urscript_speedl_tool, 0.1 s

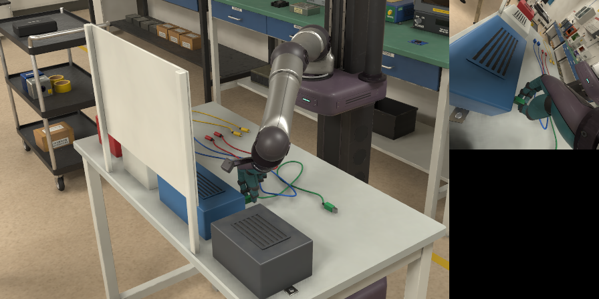R 33 775 1283, 5 100 8, -39 -5 92, 6, tips 13 37 124, 25 58 126, 6 58 126, -10 42 56, -22 42 51. Base. Camera 825, -2 45 89, 100 5 0

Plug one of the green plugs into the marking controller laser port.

speedl(in_tool([-0.063, 0.001, 0.073, -0.32, 0.14, -0.01]), a=5)
rq_move(255)
set_thumb([0.000, 0.000, 0.000])
set_index([0.000, 0.000, 0.000])
set_middle([0.000, 0.000, 0.000])
set_ring([0.000, 0.000, 0.000])
set_little([0.000, 0.000, 0.000])
set_base([0.000, 0.000, 0.00])
